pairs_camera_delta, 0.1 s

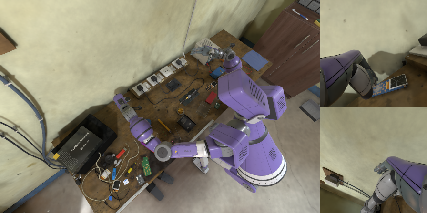R 247 -312 884, -66 55 -51, -73 -62 28, 96, tips 15 -12 123, 21 106 124, 4 106 125, -13 107 122. L -288 -52 1038, -37 -2 93, 47 86 20, 0, tips 21 -44 80, 17 -47 124, 6 -44 74, -10 -40 66. Camera 1618, 7 -44 -90

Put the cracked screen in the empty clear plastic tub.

R: position x=+0 y=+0 z=+0 | L: position x=-2 y=+5 z=+13 rotation rx=+0.1 ry=-0.2 rz=-0.1 thumb thumb_x=+0 thumb_y=+0 thumb_z=+0 index index_x=+0 index_y=-1 index_z=+1 middle middle_x=+0 middle_y=+0 middle_z=+0 ring ring_x=+0 ring_y=+0 ring_z=+0
